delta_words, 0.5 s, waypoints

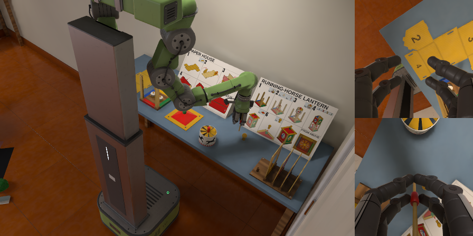R 349 989 1065, 0 100 -1, 3 1 100, 0, tips 18 -6 146, 18 7 146, -18 14 147, -18 -12 147. L -373 878 1616, 0 100 0, 95 0 32, 39, tips 18 28 146, 18 -27 147, -18 -27 147, -18 27 147. Base. Camera 1160, 3 68 74, 100 -4 0

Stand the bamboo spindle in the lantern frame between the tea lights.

R left 105 up 11 away 167 tipaway 1 ccw 14t500502499i500496498m500493498r500507498 L right 0 open 1t500500500i500500500m500500500r500500500 B500500500
